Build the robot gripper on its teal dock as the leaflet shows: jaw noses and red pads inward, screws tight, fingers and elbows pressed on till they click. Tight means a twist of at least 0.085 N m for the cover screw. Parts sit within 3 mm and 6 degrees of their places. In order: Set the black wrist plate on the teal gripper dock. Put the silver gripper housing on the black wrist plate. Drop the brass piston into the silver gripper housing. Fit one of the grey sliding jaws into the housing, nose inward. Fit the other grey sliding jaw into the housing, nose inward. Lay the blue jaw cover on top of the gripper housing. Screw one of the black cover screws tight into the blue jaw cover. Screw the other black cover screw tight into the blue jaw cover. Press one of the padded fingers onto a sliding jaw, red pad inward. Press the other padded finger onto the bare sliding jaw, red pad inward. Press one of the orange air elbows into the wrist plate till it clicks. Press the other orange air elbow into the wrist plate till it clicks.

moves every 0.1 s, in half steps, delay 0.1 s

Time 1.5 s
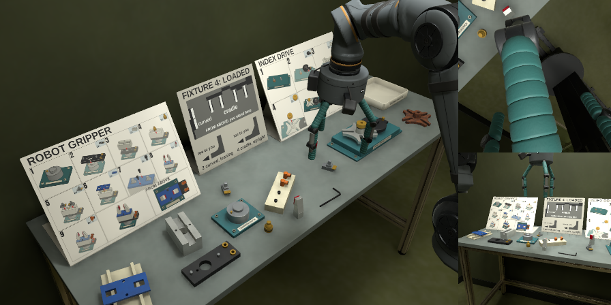C537 R565649453501600500575500566128e587561401

hold
B504500500
B515500500
B529500500
B541500500
B551500500
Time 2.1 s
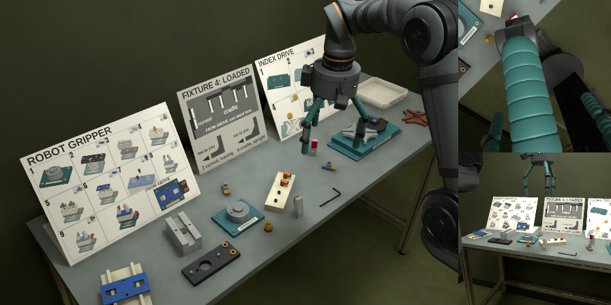C537 R557648461500600500575500566128e579560409

B557500500
B559500500
B558500500
B552500500
B544500500
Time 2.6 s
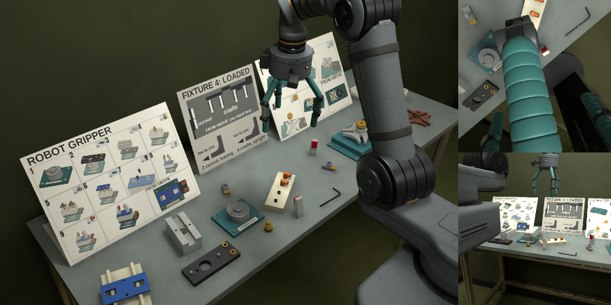C537 R536649486501600500575500566128e558561433

B531500500
B516500500
hold
hold
hold
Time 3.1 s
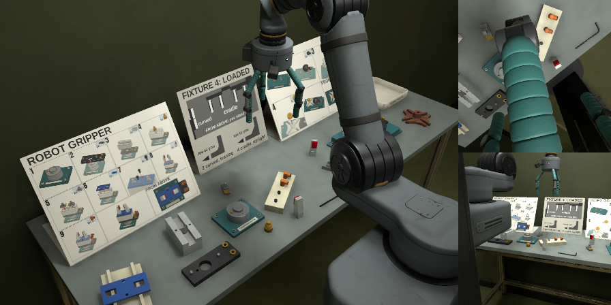C537 R530649492501600500575500566128e552561440

hold
hold
hold
hold
R490516480500502500500
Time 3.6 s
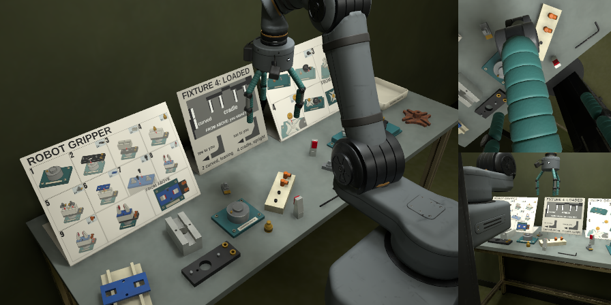C537 R531648492501600500575500566128e552561439

R475534461500504500495
R463550444500508500500
R458558432500512500491
R456562427500516500500
R454562427500518500496
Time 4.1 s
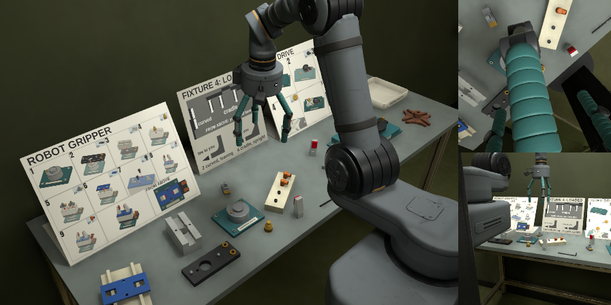C537 R521663476500600500581500558119e545560431

R454562427500518500500
R454564425500520500495
R456562427500522500500
R456562427500522500495
R456562427500520500500
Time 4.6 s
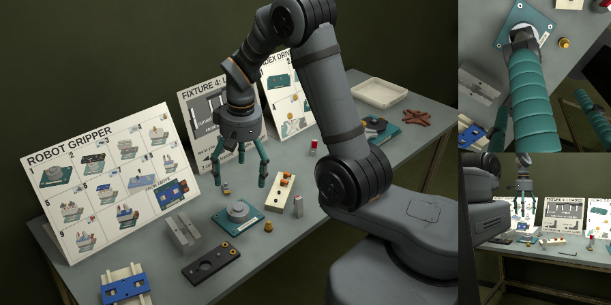C537 R510679458501600500590499543110e535562426

R454562425501520503496
R454562425501520503500
R456562427500518500496
R455562429500514500500
R458560432499512502497
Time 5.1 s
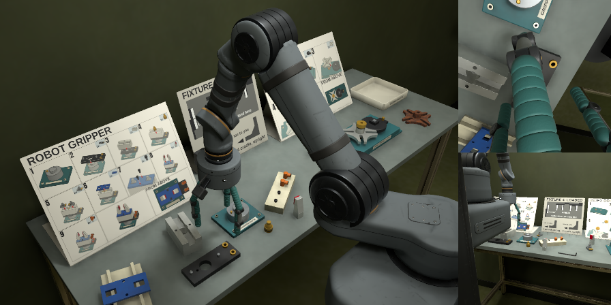C537 R496698435501600500597499524100e515572417

R468550448499510502500
R479538466499506502500
R490520484
hold
hold
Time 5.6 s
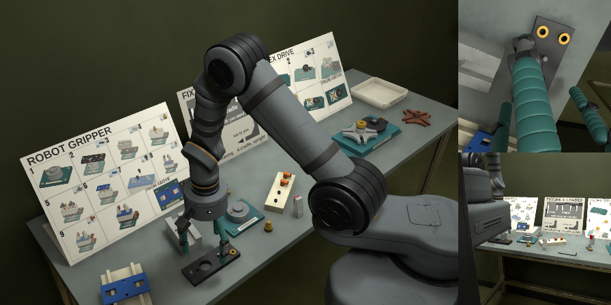C537 R491707427500600500598500519098e507578414

R500498500500500500500
hold
R497510501
R497528503
R499540504
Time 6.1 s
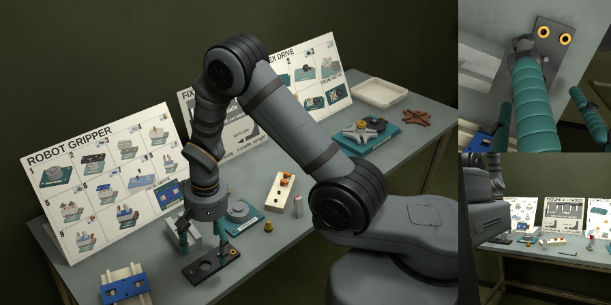C537 R490710427500600500598500519098e506580415

R499542502
R500536500
R500526500502502501500
R500516500
R500508500
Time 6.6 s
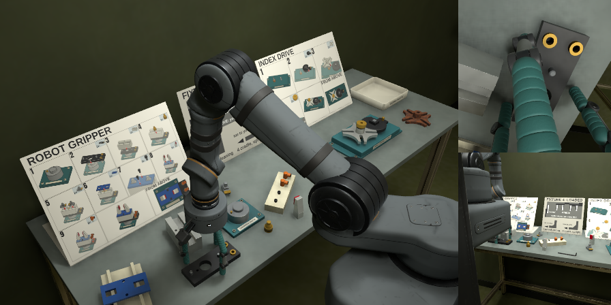C537 R490718427500600500598500518098e502587417

R500502500
hold
R500500500500500500460
R500500500500500500460
R500500500500498500460
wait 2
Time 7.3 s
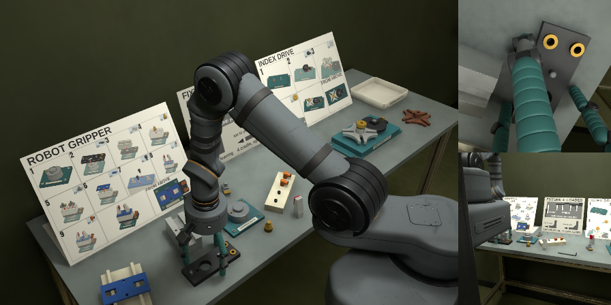C537 R490719427500600500598500519098e502588418

hold
R500500500500502500460
R500500500500502500460
R500500500500500500490
R500500500500500500490
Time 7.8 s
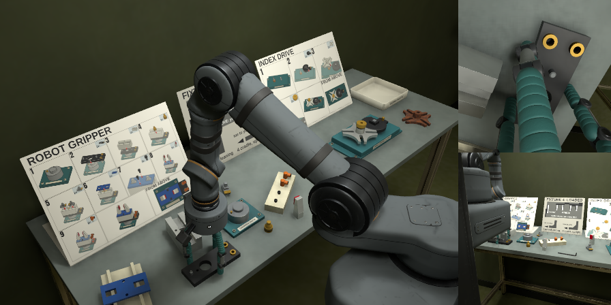C537 R490718427500600500598500518080e502588418

R500500500500500500490
hold
hold
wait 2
R500476500
R501450503
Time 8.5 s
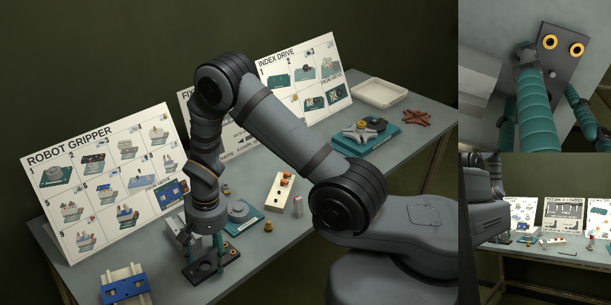C537 R490718427500600500598500518079e503586417

R508430515
R515424532
R526438556
R535460576
R540482586
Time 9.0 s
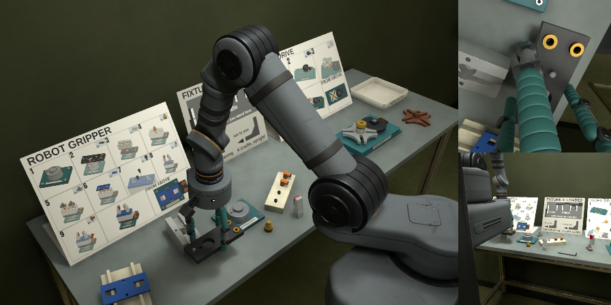C537 R495701436500600500598500519079e515574421

R541494588500498500500
R542500587
R542500587
R541502584
R538504579
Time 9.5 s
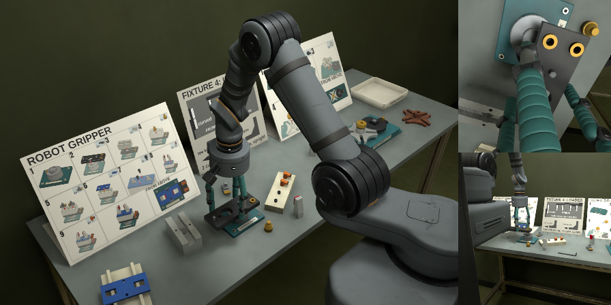C537 R506700461500600500598500519079e525576438

R526512556
R516520530
R505514510
hold
hold
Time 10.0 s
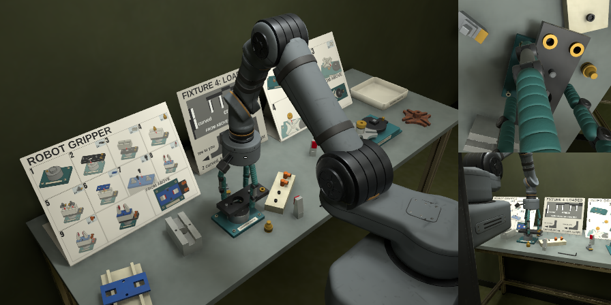C537 R511704472500600500598500519079e528580444

hold
hold
R500502500
R500506500
R500508500
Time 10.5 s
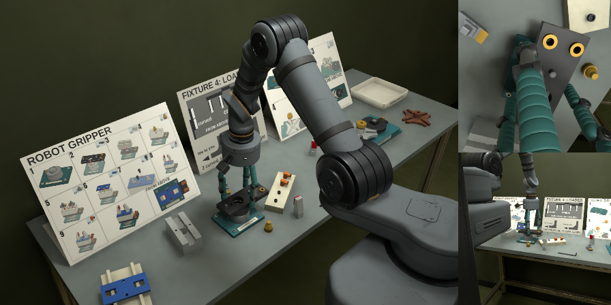C537 R511704471500600500598500519079e527580445

R501508498
R501506498
R501506498501500498500
R500506500
R500508500
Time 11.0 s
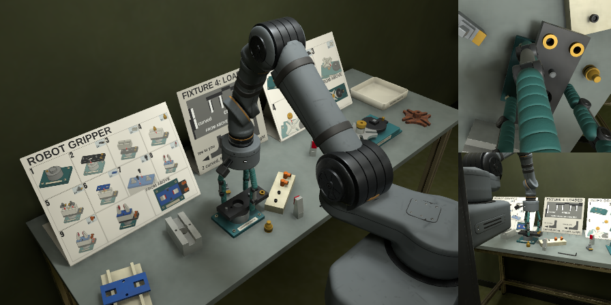C537 R511707471501600501598499519079e526582445

R500508500
R500506500
R500502500
hold
hold
R501500498500500500511
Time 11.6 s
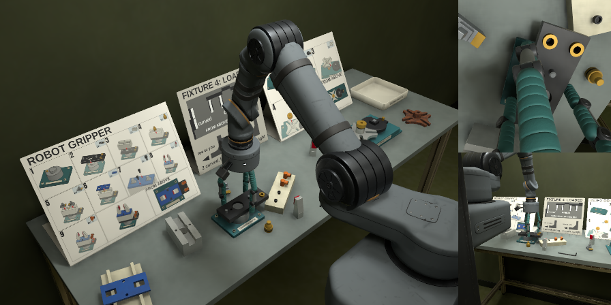C537 R511708471501600501598499519079e526583446

hold
hold
hold
hold
hold
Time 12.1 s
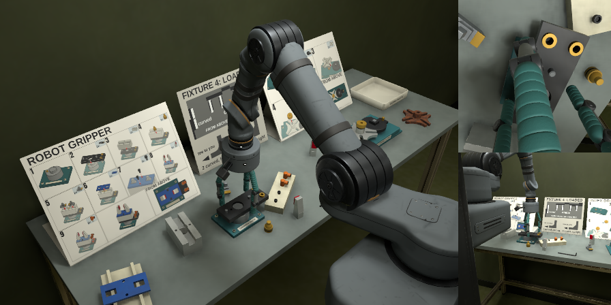C537 R511708471501600501598499519090e526583446

R498486499
R493462496
R471456480500494500503
R438470457500484500500
R414490446498476499500
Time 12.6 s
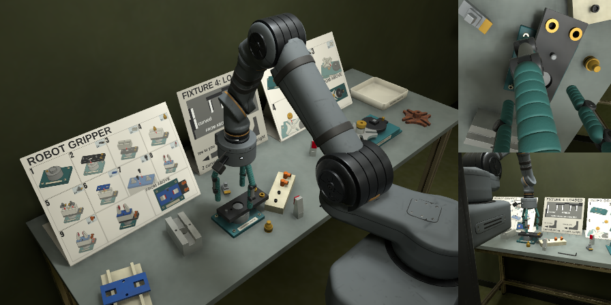C537 R507701468500600501597500523092e526579442

R407502442498470499500
R409506442500468500500
R413506443499468502500
R424506449499474502503
R437504459499482502500
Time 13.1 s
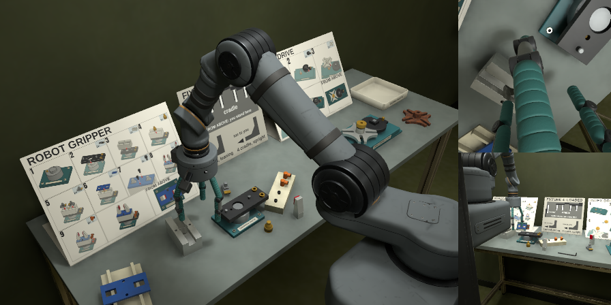C537 R482702452501600500587499549093e511582429

R462502475
R484500491499498502500
R498500499
hold
R502500501500500500500
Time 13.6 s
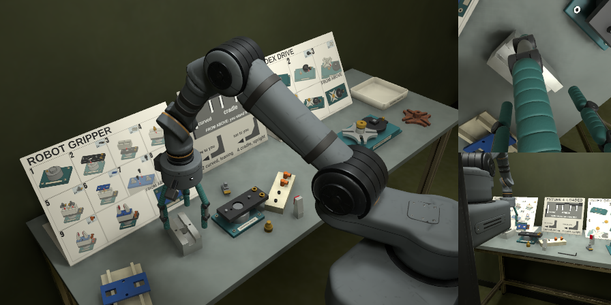C537 R475702448500600500584500554096e506584425

R500500500
hold
hold
R499518504500502500500
R498534506
R499538504
